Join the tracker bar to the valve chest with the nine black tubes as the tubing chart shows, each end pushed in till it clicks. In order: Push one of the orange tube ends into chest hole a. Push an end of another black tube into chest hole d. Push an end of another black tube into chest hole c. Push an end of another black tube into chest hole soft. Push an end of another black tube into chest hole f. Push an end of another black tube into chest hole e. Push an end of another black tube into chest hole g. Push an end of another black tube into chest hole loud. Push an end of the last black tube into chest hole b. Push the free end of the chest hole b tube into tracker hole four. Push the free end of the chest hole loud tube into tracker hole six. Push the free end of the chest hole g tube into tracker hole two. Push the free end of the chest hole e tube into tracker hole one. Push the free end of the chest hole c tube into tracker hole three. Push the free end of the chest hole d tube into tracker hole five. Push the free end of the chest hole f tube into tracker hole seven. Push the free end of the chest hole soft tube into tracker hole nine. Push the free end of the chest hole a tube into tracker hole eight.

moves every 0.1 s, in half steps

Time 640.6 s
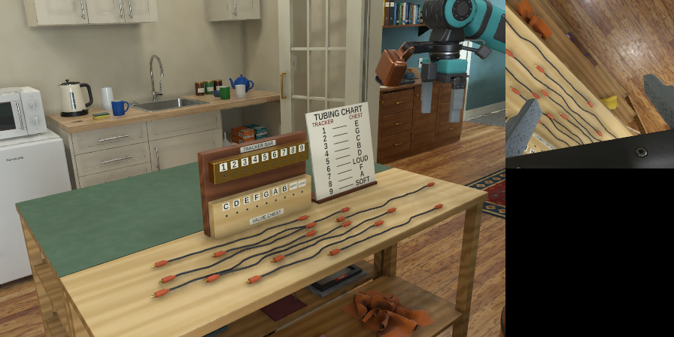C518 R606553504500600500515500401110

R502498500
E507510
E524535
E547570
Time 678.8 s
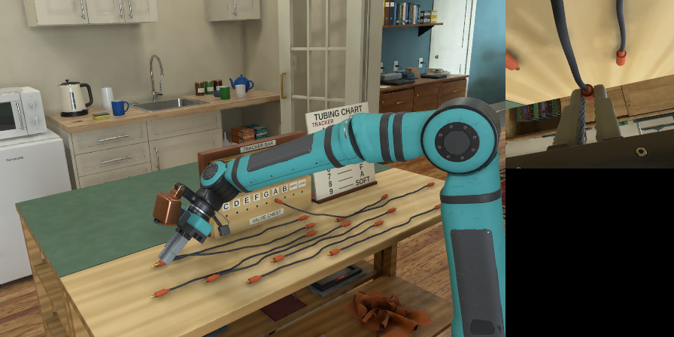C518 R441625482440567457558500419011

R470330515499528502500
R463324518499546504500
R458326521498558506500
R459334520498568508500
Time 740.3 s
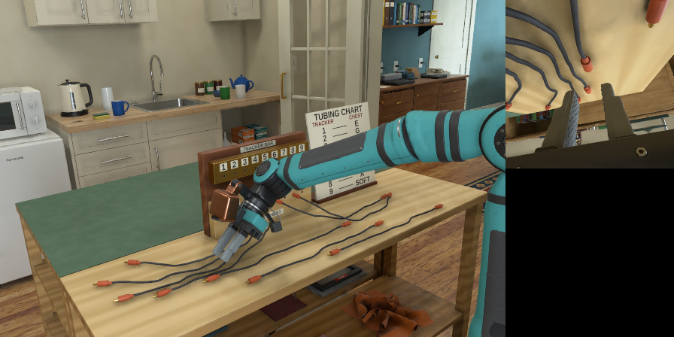C518 R474628485440567456559500419026

R475548477
R468560469
R471554472500502500500
R481536482
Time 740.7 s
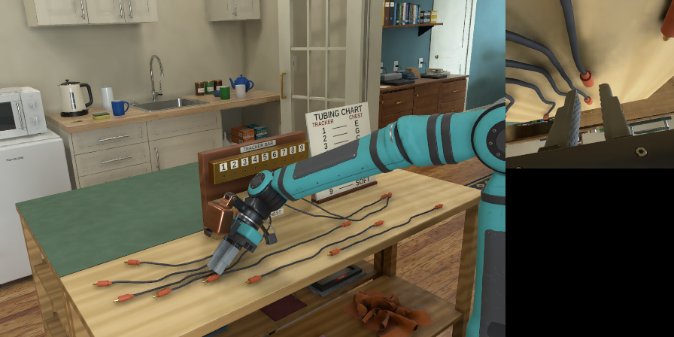C518 R470636482440567457559500419022

R491524489
hold
hold
hold
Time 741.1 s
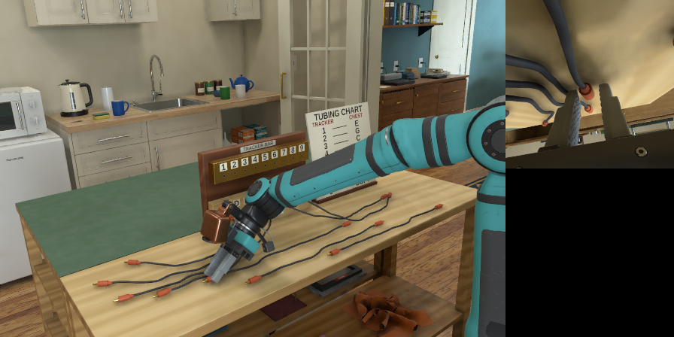C518 R469639481440567457558500419022

hold
R500498500500502500495
R500498500500502500478
hold
R502496501
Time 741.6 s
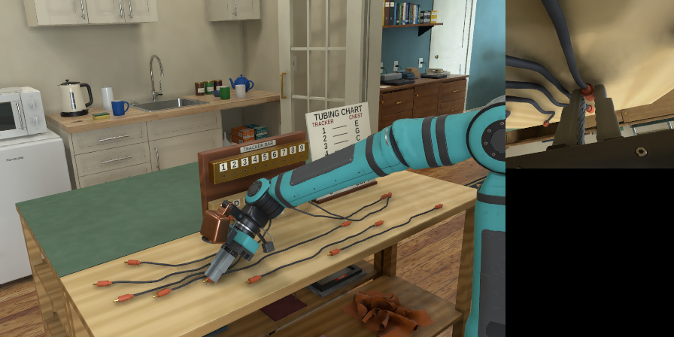C518 R468639481439567457557500418012

hold
R503496500
hold
hold
R502478497
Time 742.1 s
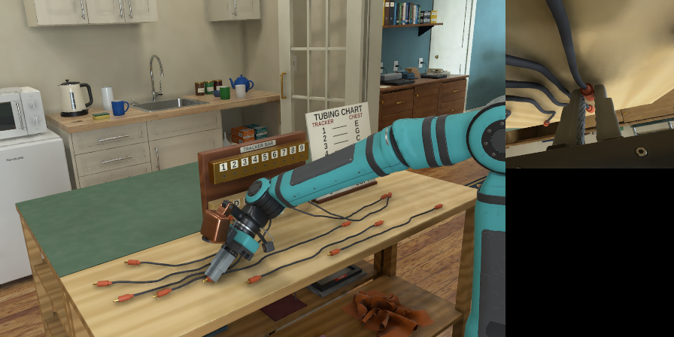C518 R468639481439567457557500418012

R504454498
R501418498499506502500
R499390502499516502500
R491360506499532504500
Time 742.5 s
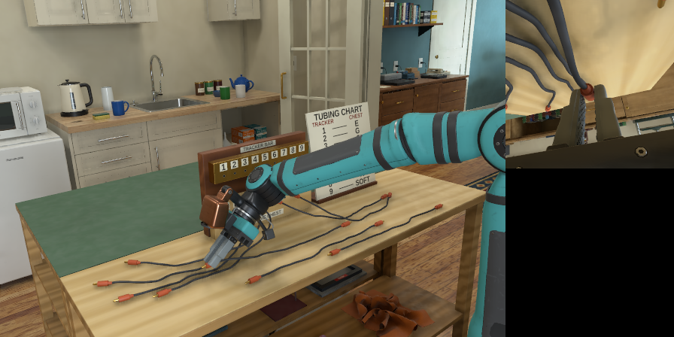C518 R468628481437567460554499416012

R483336511499548504500
R478324513499560506500
R476320515498568508500
R476324516499570508500
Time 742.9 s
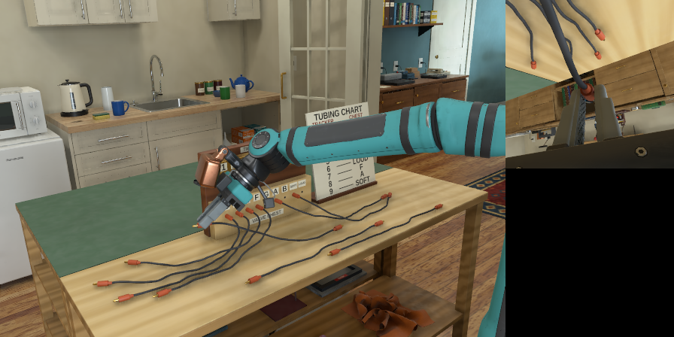C518 R465605483428566477531500405012

R476330515499572508500
R476338515500572508500
R476344513501572508500
R476348509502570510500
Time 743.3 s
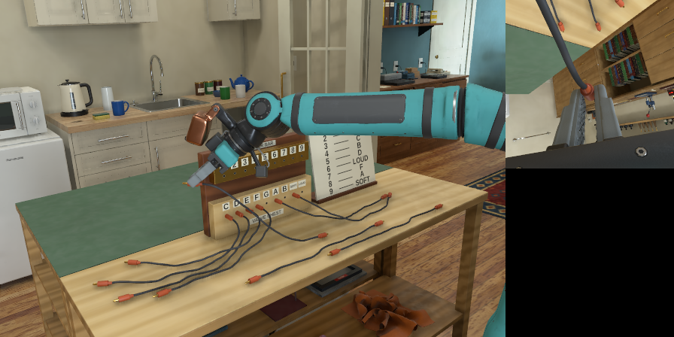C518 R461578486423563509488499401012

R476350508503568510500
R476348504504568510500
R476340502504570509500
R475332500505572507500
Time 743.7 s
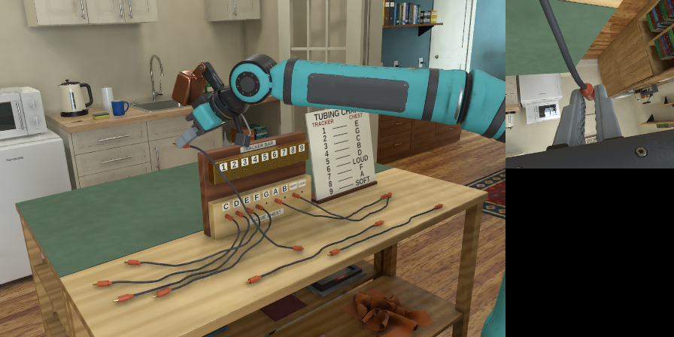C518 R457555486429560536454500411012

R474324496505572506500
R474318494506570506500
R477320495506564505500
R494382508504550505500
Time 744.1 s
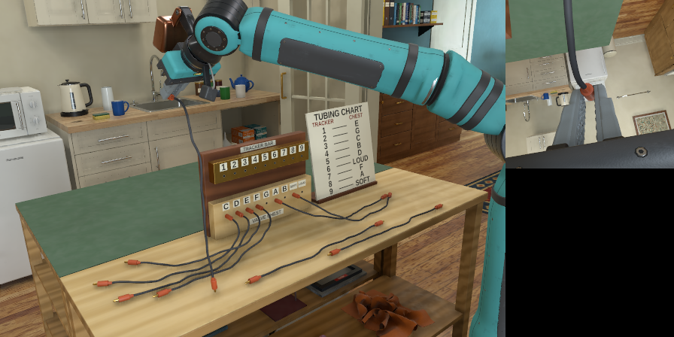C518 R453527486445557561426500433012

R516472530501532501500
R541564548
R559620561497506498500
R568644566495502496500
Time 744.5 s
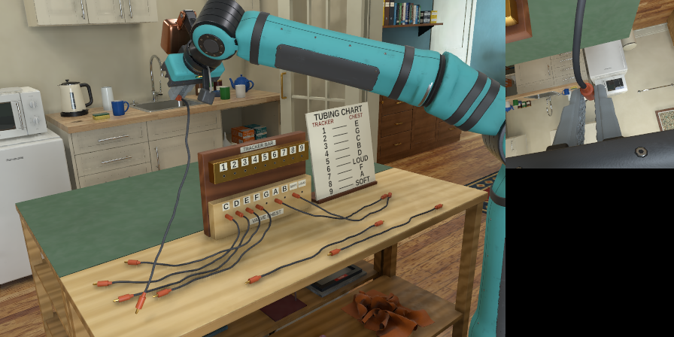C518 R458535493451557566420500441012

R576648569494502495500
R581646572492500494500
R587644574492500494500
R592638577492500494500
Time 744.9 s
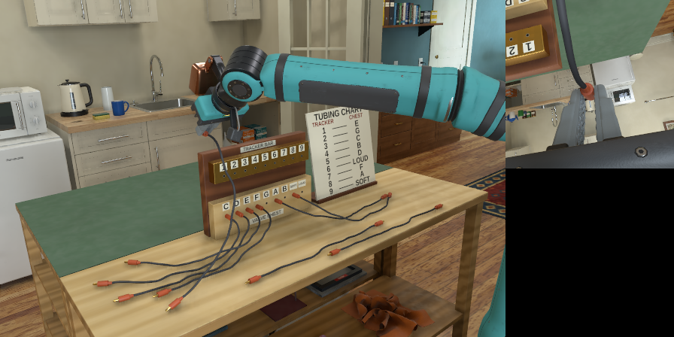C518 R470558504452561564420499441012

R595636580492500494500
R598632582492500494500
R599630585
R600628587495502494500
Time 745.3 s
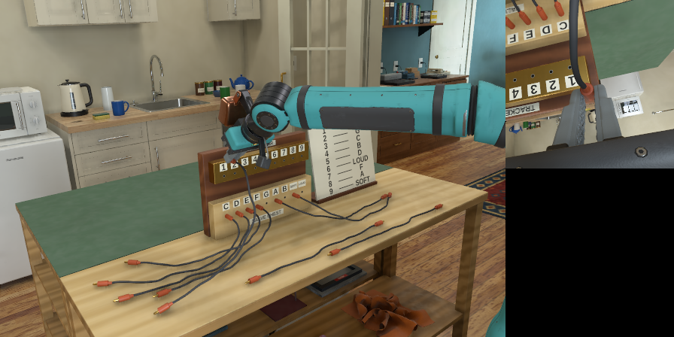C518 R484579517454564561420499440012

R600626587496502495500
R602624588496502495500
R601624589
R600622591498500499500
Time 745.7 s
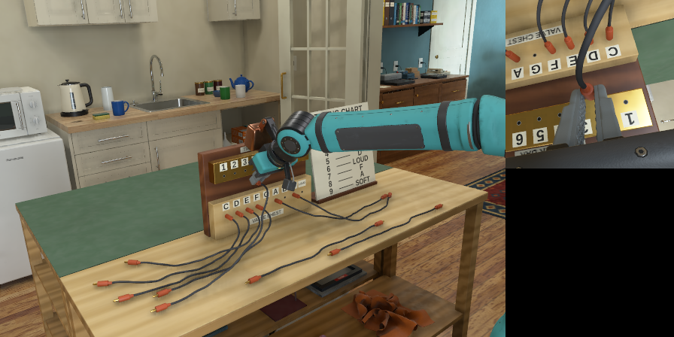C518 R499598531456566560419500441012

R595622594
R582618595
R561610595
R532592584
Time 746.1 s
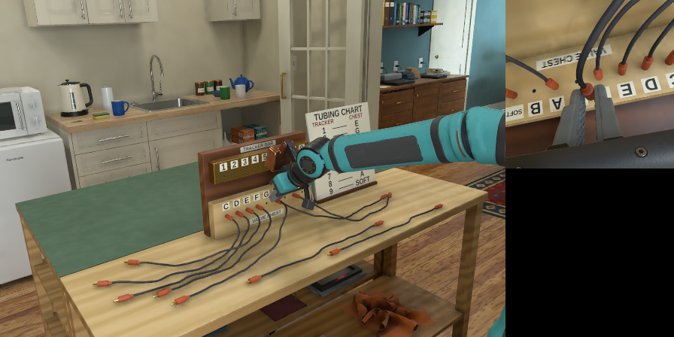C518 R510615544455567560420499440012

R505570571
R492544548
R491522528
hold
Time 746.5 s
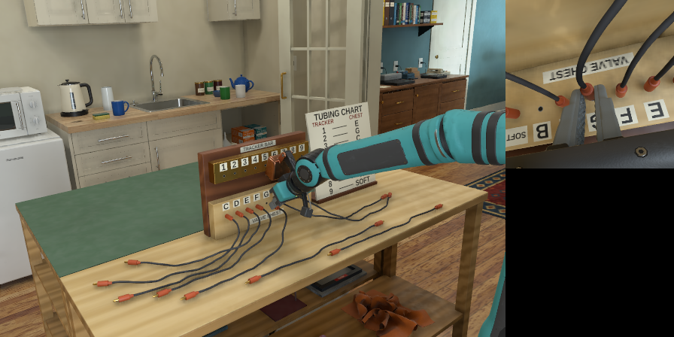C518 R510624554456567560419500441012

hold
hold
hold
R499498502498502499500
R496498505
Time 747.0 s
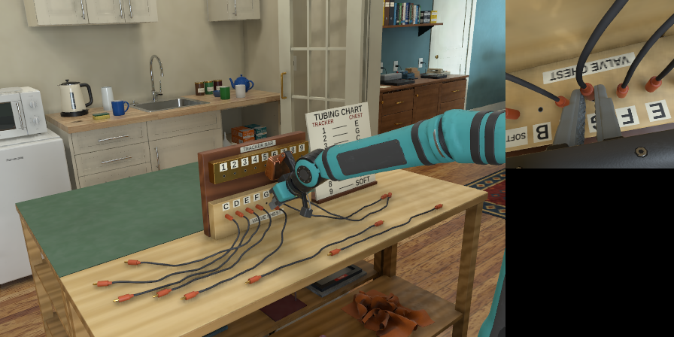C518 R510625554456567560419500441012

R494498508497504498500
R495498511497504498500
R495498511497504498500
R494496513
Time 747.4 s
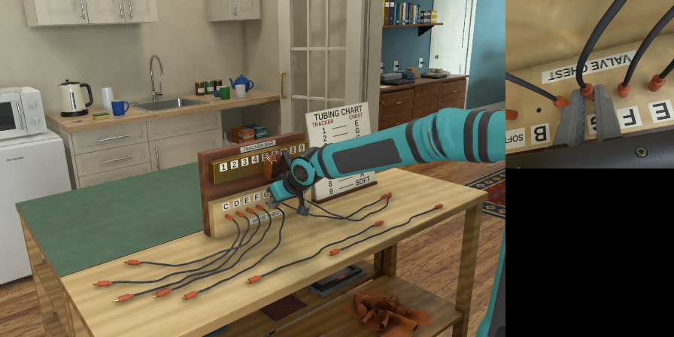C518 R509625556458569560418500443012

R492498511
R492498511
R492498512
R492496512
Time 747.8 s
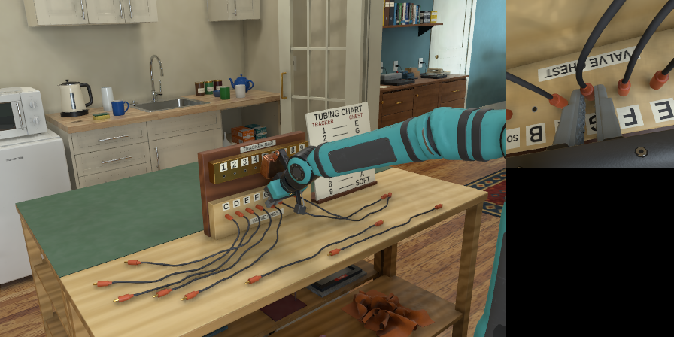C518 R507625558459569560418500443012

R493498510
R492498512
R491498513500500500500
R491498513
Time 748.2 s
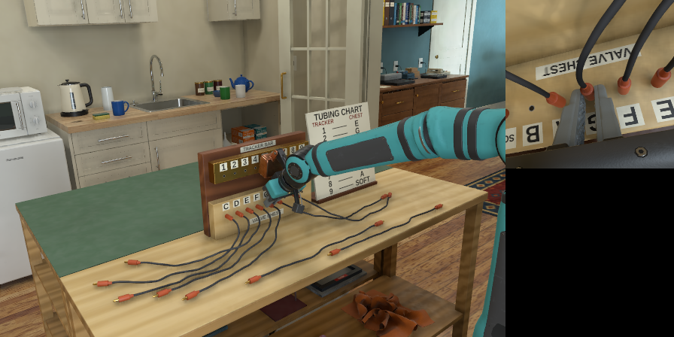C518 R506625559459569559418500443012

R492498512
R497498505
R500498500
R501498498
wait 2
R501498498500500500514
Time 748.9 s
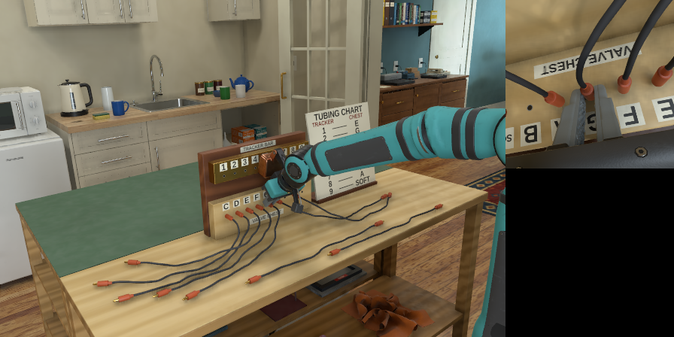C518 R506625560459569559418500443013

hold
R500498500
hold
R504494498
R510484490500502500500
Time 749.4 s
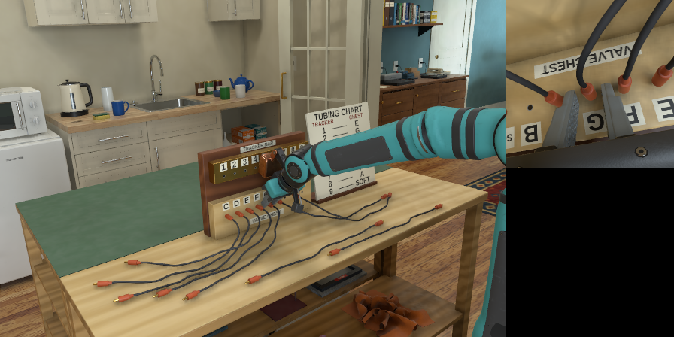C518 R506625560459569559418500443026

R523472477500508500500
R544454465500522500500
R568444457502538501500
R594440458502552501500
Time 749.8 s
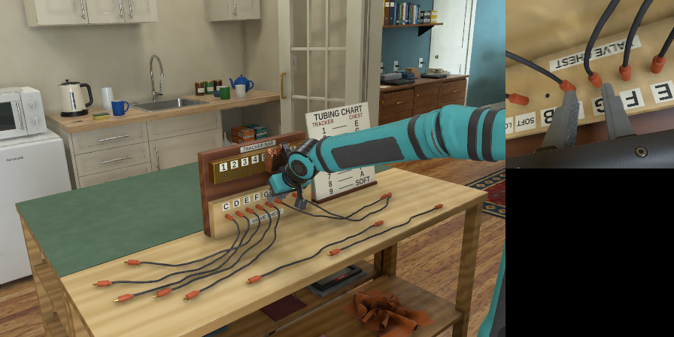C518 R512619555466569564412500453026

R614446462502564501500
R624458469502570501500
R628470474503574499500
R628480480502574499500
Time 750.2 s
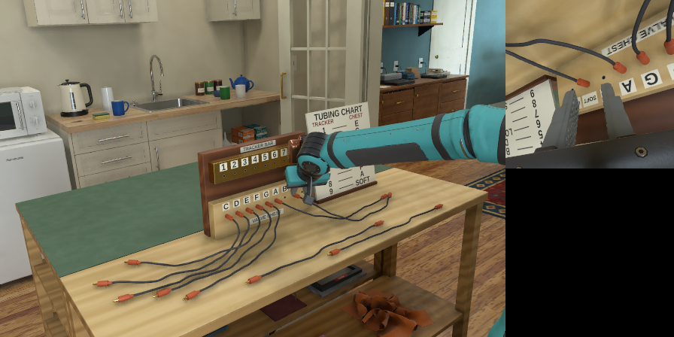C518 R531613550490569572401499487026

R629488484502574498500
R628496486502574498500
R628502488502574498500
R628510490502576498500
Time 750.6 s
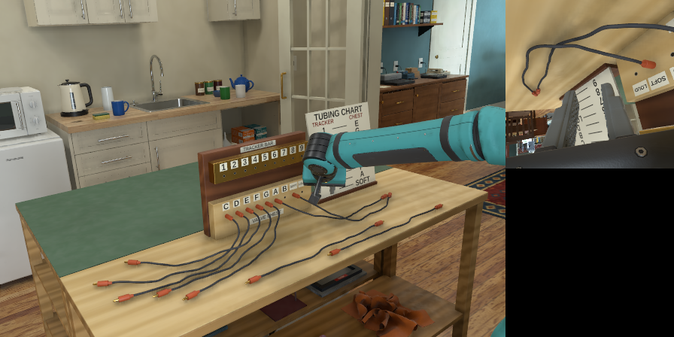C518 R550612548518568571403499525026

R629516489500576498500
R629526490499576498500
R629538490499574498500
R619552491501568497500
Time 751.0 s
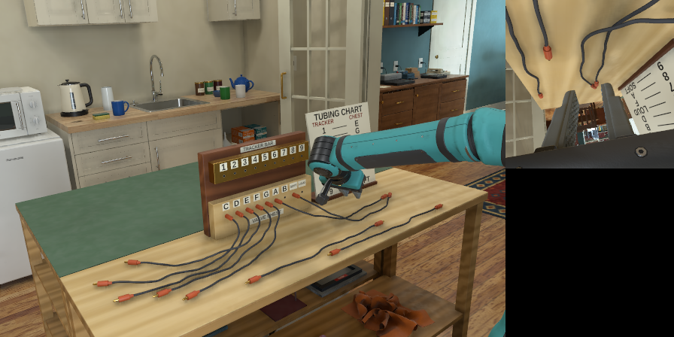C518 R569616547544568559420499561026

R604560492501560497500
R576564494500548497500
R550560493499536499500
R527544497499522499500
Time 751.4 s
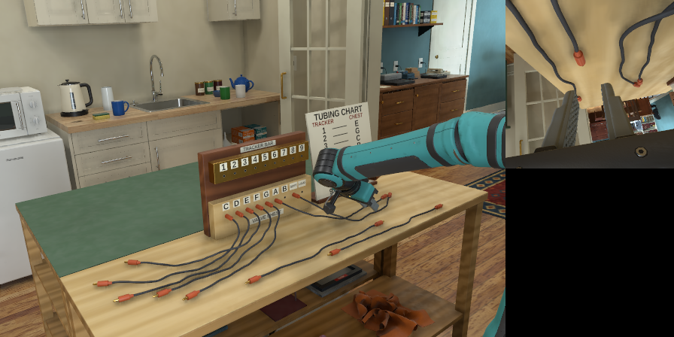C518 R581626546558567546438499579026

R513526497
hold
hold
hold
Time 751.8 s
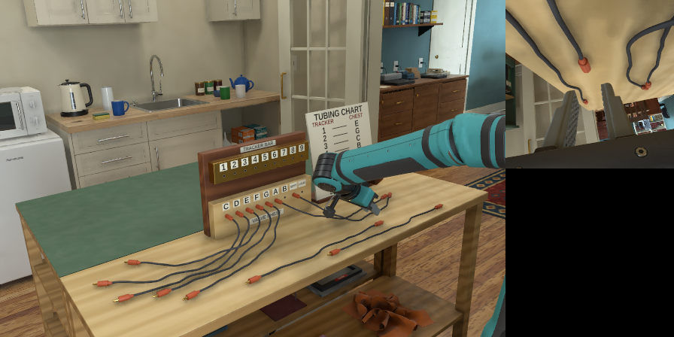C518 R581628546560567544441500581026

hold
R518524509
R533548516500498500500
R541560522
R537556520500496500500
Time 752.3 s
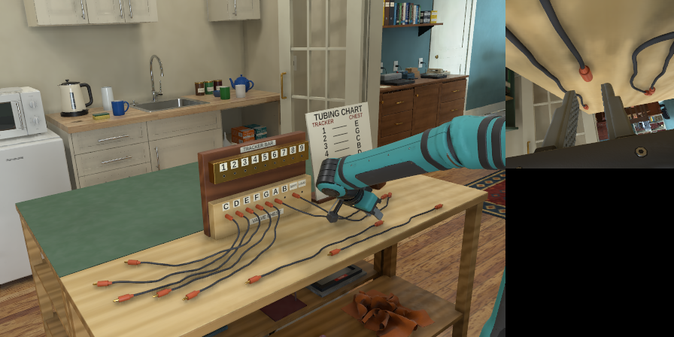C518 R584632547560567544441500580026

R526538512
R514524505
R507510500
hold
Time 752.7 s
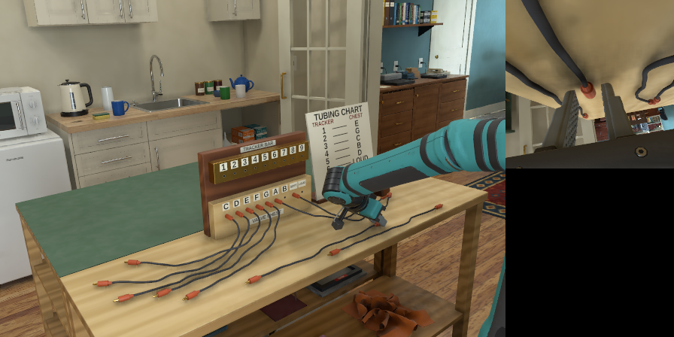C518 R588639550559567545439500579026

hold
hold
R501498498500500500474
hold
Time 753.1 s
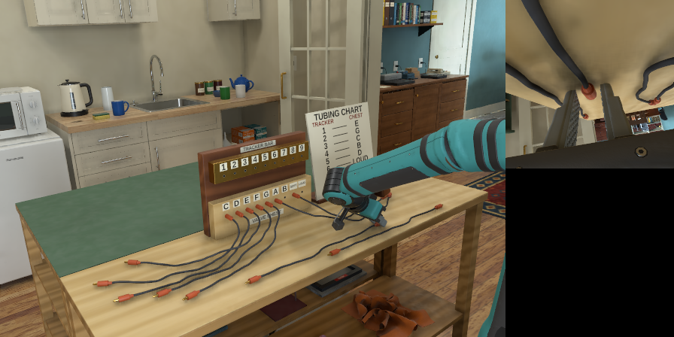C518 R588639550559567545439500579014

hold
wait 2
R503494500
R503488500
R500470500500494500500
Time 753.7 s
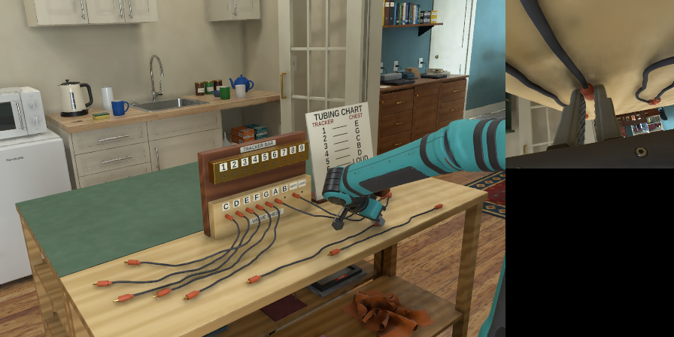C518 R588639550559567545439500579011

R494450501500486500500
R486430505500470500500
R475416508502456501500
R463412516502444501500
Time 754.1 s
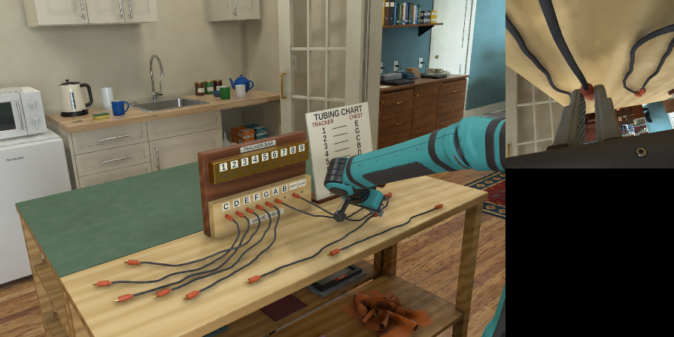C518 R586630550553567551430501572011

R449414521501436501500
R437424526501432501500
R427436529501430502500
R421450532503428501500
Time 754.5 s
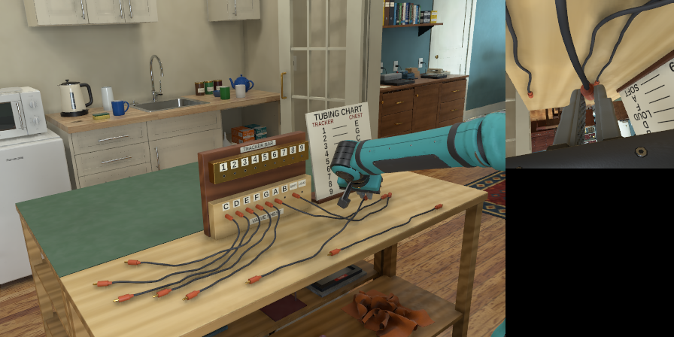C518 R577618554533567566410501544011

R418462534503428501500
R415474537503428501500
R413486537501428502500
R411498538500428502500
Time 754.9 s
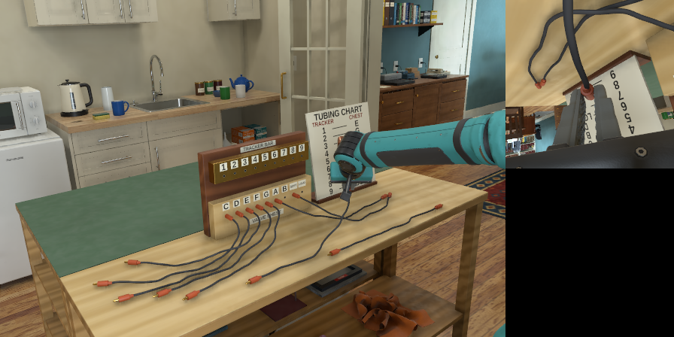C518 R564614559506567574400501508011

R413508541500430502500
R419518543500434502500
R425524544500436502500
R430530543502440502500
